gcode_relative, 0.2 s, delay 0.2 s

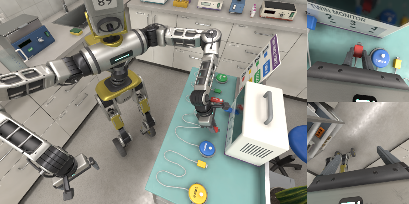R 401 -385 82, 0 0 -100, 0 -100 0, 110. L 561 199 57, 43 26 -86, 52 -86 0, 25. Base. Camera 688 -234 731, -50 35 -79, 60 80 -2

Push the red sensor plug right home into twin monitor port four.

T2 G91 G1 X12.3 Y1.4 Z-5.5 A0.0 B0.0 C0.0 S0.0
